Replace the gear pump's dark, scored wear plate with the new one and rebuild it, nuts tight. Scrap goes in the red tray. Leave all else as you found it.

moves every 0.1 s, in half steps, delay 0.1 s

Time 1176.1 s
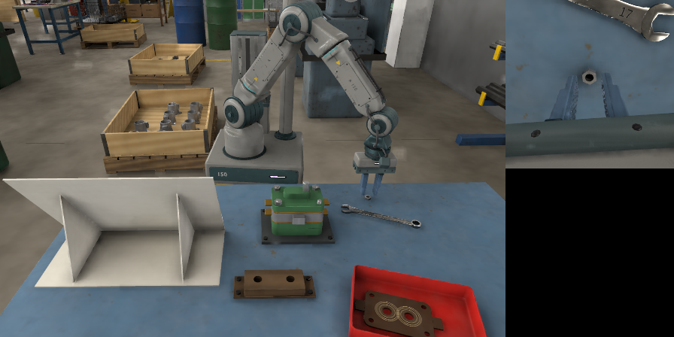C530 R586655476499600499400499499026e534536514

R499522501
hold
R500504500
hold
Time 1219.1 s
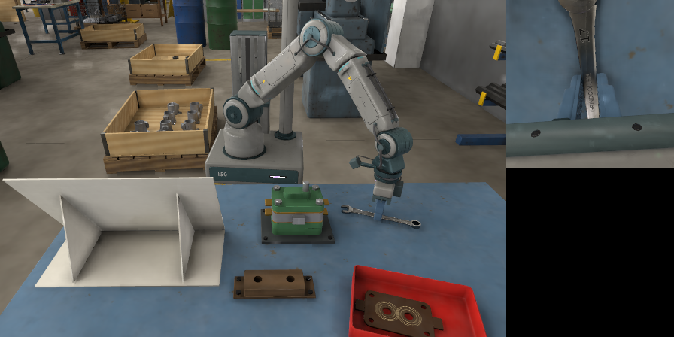C530 R587655454499600499538501593016e546544514

R459428528501422501500
R445430534501404501500
R441436538501398501500
R437444540501396501500
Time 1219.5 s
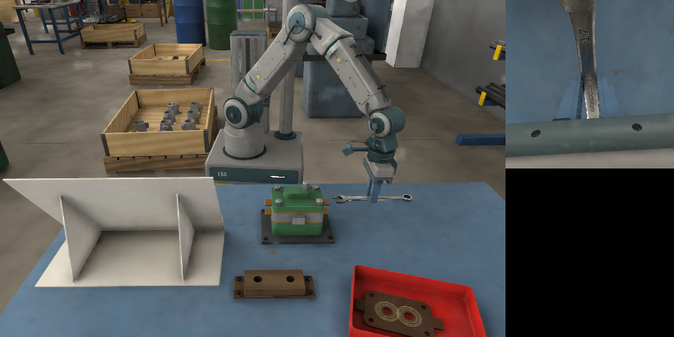C530 R577640460499600499473501596016e532533519

R433448542501396501500
R427450545503396500500
R425450548503402500500
R422454551500418500500
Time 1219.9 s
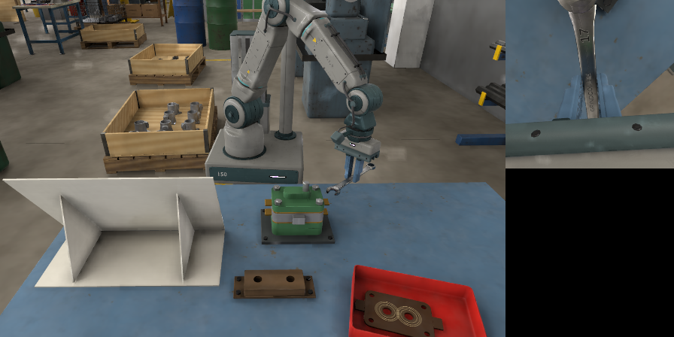C530 R564631469499600500420500560016e515523527

R421462552500436500500
R425478548501464501500
R435496539501488501500
R459516525
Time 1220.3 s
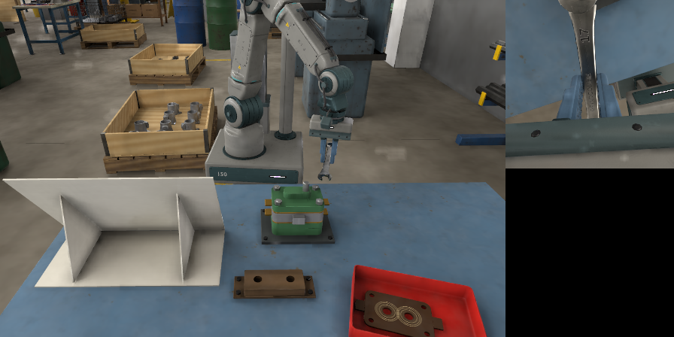C530 R547624480499600500403500525016e502518538

R481528512
R494530503
R499526499
R500514494
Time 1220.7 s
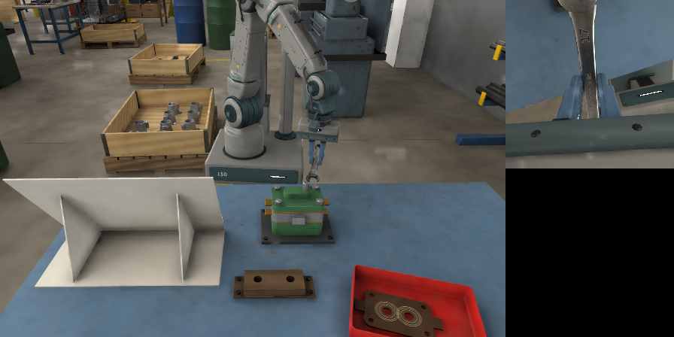C530 R545630481499600500403499526016e502519537

R501504490
R501500490
hold
hold
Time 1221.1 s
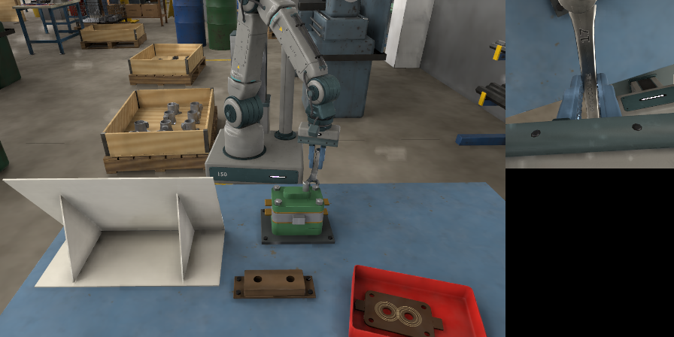C530 R545631480499600500403499526016e503519536

hold
R504496501
R507496501
R506496497
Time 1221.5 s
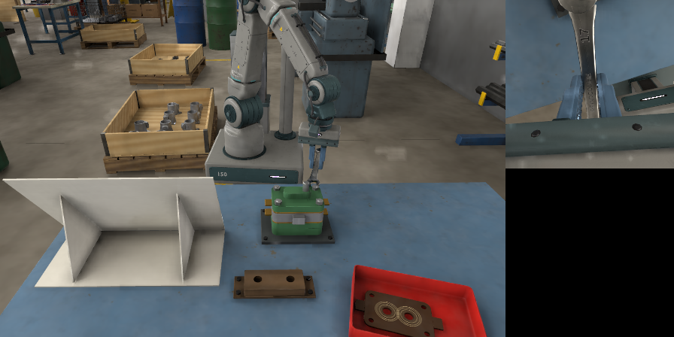C530 R545631480499600500403499526016e503519536

R502498491
R502498491
R506500497
R510500495500506500500
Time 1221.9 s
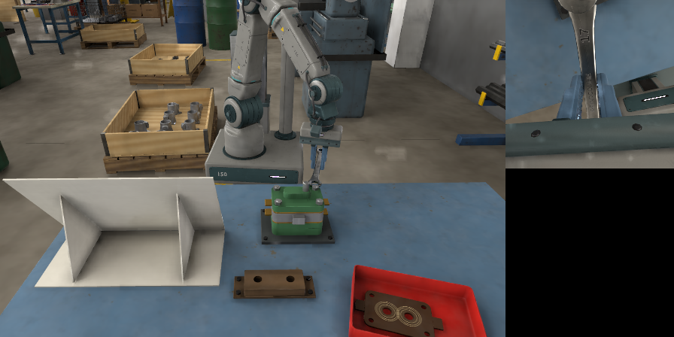C530 R546631478499600500404499527016e504519535

R515500492500514500500
R522498488499524499500
R526498483499530499500
R518498484499520499500
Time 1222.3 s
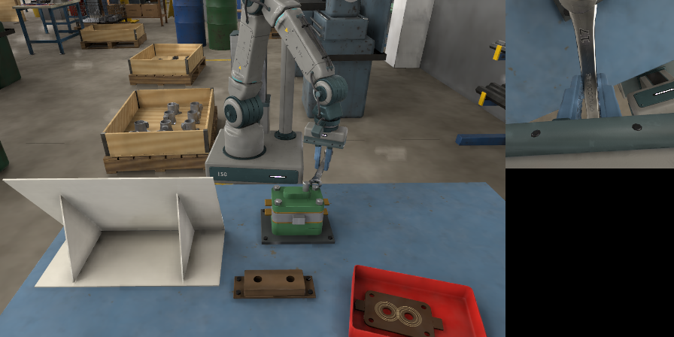C530 R551630477499600501410499544016e507520533

R506500487499508499500
hold
hold
hold
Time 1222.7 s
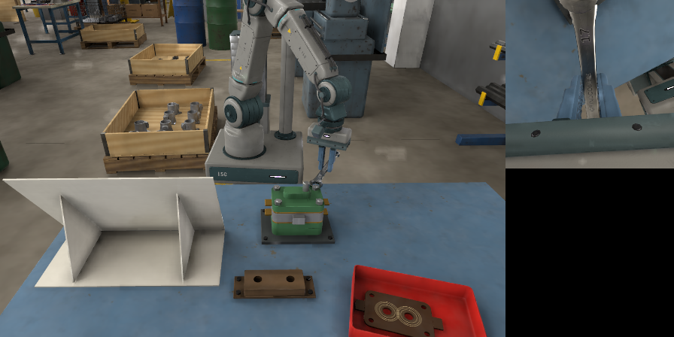C530 R551631475499600500411500545016e508520532

R500498503
R500498503
R500498503
R500498503
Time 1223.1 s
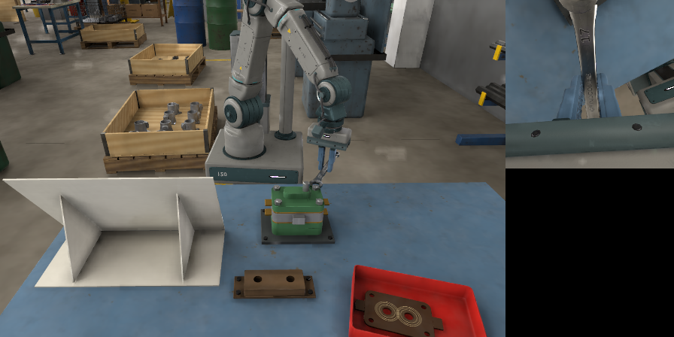C530 R551630476499600500411500545016e507520532

hold
hold
hold
R497500492
R494500486
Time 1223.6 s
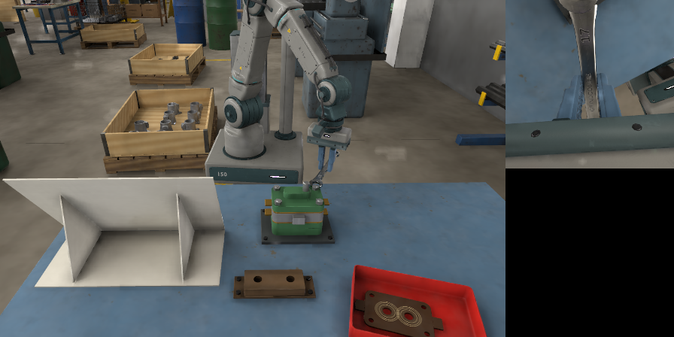C530 R551631475499600500411500545016e507520532

R495500488
R500498494500502500500
R511498494499514501500
R519498491499526501500
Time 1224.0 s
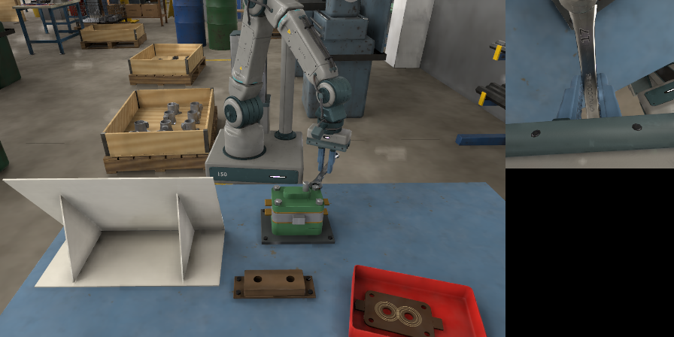C530 R551630474499600500413499549016e508521531

R523500486500532500500
R526500483500534497500
R526500480499534499500
R524500479499534499500
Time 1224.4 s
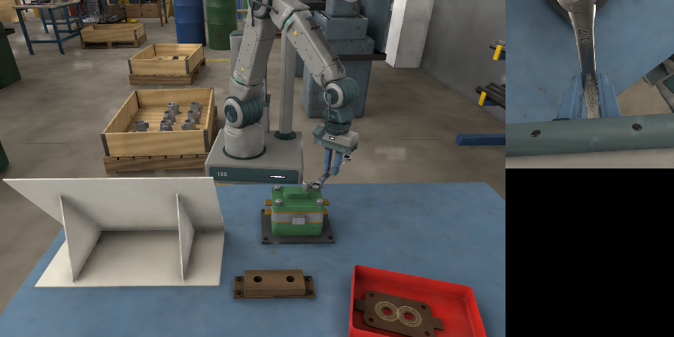C530 R555630471499600500426499567016e512522528

R524500476499534499500
R523500475500536497500
R523500472499536499500
R521500471499534499500
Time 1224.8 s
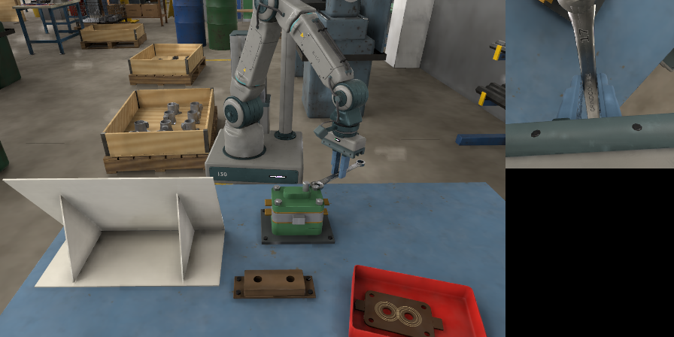C530 R559630466498600500444499583016e516524525

R520500469499534499500
R518500468497534497500
R515500465497536497500
R514500464497536497500
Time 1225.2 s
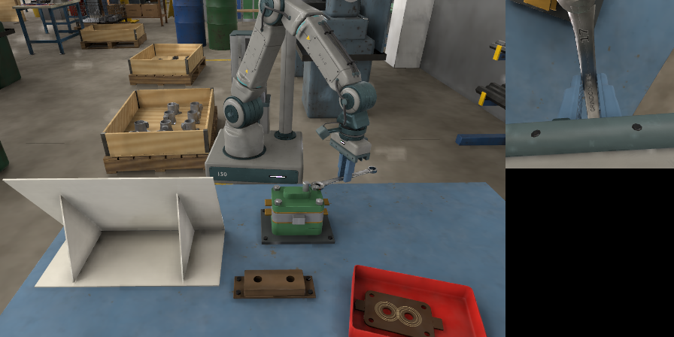C530 R562630461498600501465499594016e520526522

R512500463497536497500
R509500463497536497500
R506500460497536497500
R505500459496536499500e519512491
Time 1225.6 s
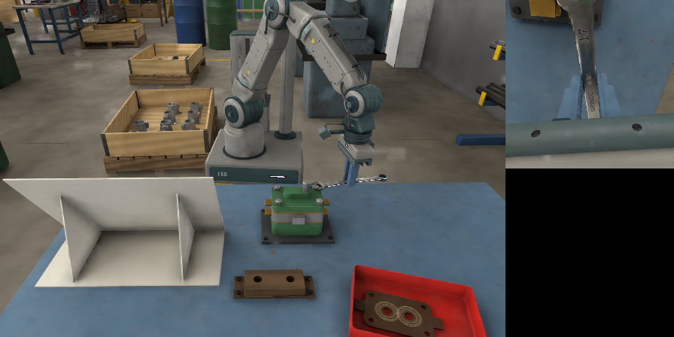C530 R564630456498600501488498599016e523529519

R502500459494536497500e518512492
R499500456494536497500
R495500455494538497500
R494500456496536499500
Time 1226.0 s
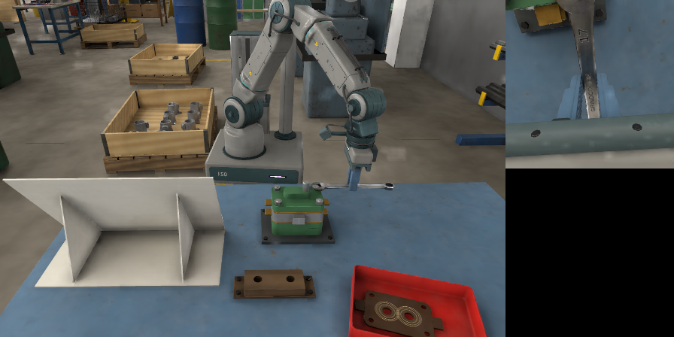C530 R564630451499600502511499599016e526531517

R494500465496526499500
hold
hold
R495500482
